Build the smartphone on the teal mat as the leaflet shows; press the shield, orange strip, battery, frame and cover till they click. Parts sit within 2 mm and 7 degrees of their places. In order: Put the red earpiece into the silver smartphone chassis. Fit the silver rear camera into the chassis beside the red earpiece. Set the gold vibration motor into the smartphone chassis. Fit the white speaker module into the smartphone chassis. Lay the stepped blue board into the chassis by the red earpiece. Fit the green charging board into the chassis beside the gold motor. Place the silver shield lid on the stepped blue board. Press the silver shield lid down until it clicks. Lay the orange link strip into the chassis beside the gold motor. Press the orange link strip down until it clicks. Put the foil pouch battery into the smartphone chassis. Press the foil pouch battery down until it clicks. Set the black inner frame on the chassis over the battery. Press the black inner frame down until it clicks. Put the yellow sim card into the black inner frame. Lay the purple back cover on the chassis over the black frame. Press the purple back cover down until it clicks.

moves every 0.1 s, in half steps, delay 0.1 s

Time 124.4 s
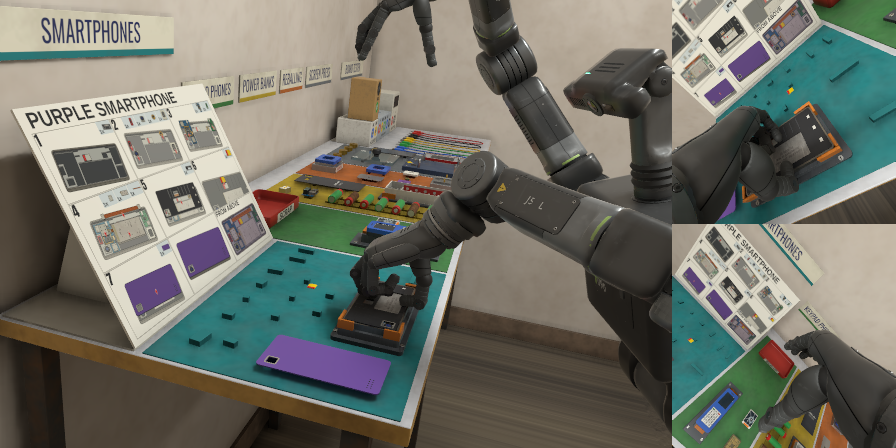C519 R527512506500600500400500502096t515488623i521606624m504606625r487607622l472604602e587513556 L527593434499600501596501472017t516475605i517431606m506457574r490460566l479461560e584545354

Lt501501502
Lt501500501r500500499
Lt501497501i500502501m500500497r500500497l500500498
Ll501500497
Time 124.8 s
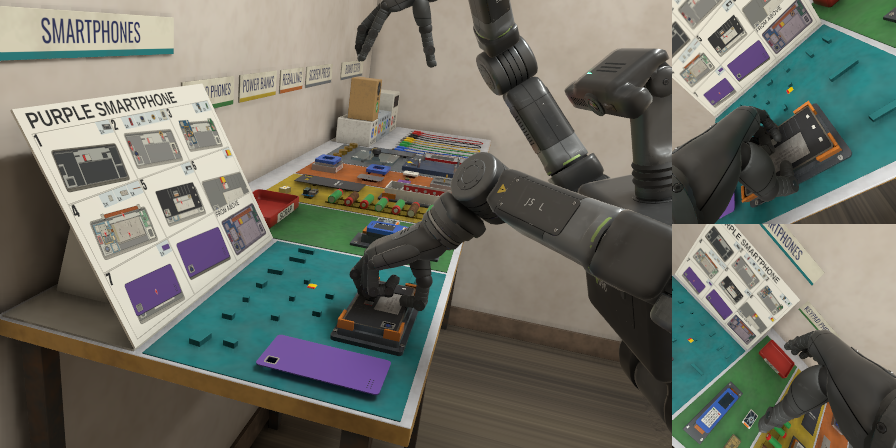C519 R526513506500600500400500502096t515488623i521606624m504606625r487607622l472604602e586513556 L527593434499600501596501472016t516475604i517431606m506456573r490460565l478461559e584546354

L502514499t501498501l501500498
L504494500t501501502i500499502m500500501r500500501l501500500
L492478506499514498500t501497502i500503502m500500503r500500503l500500503e500490504
L476464519504536498500
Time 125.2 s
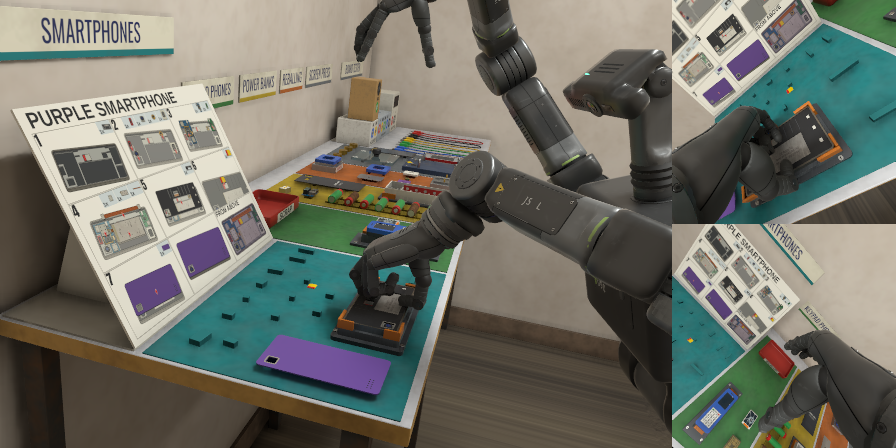C519 R526513506500600500400500503096t515488623i521606624m504606625r487607622l472604602e587513556 L526592434501600500595499469015t517474606i517432607m506457573r490460565l479461558e584545355

L462462531505556497500t500500501i500500501r500500501l500500501
L457476535507568496500t500498499i500502499m500500499r500500499l500500499
L453490535507574496500t500501500i500501500m499500500r499500500l500500499
L453498535507574496500t500499499i500503499m500500499r500500499
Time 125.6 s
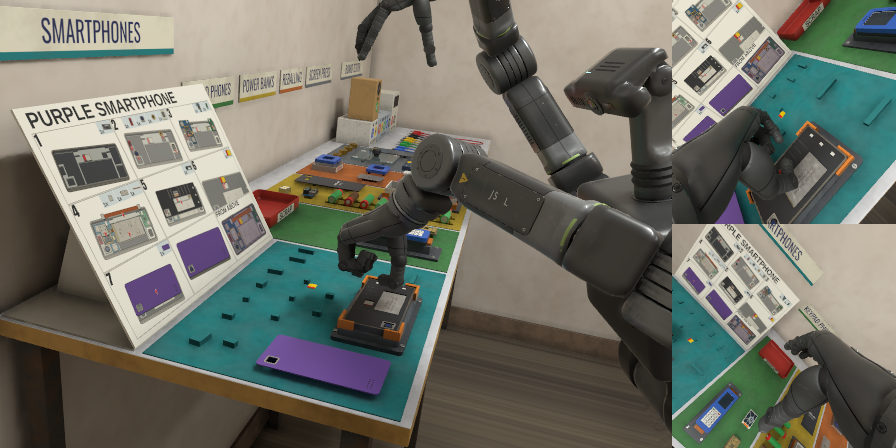C519 R526512506500600500400500502096t515488623i521606624m504606625r487607622l472604602e587513556 L518587440504600503573499432011t517472606i517434607m506457574r490460566l479461559e578548358

L453500535506574495500t500500501i500501501m500500501r500500501l500500501
L455502534504574496500t500499500i500501500m501500500r501500500e431530571
L453506535504574494500m500500501r500500501e427524591
L453510535502574495500
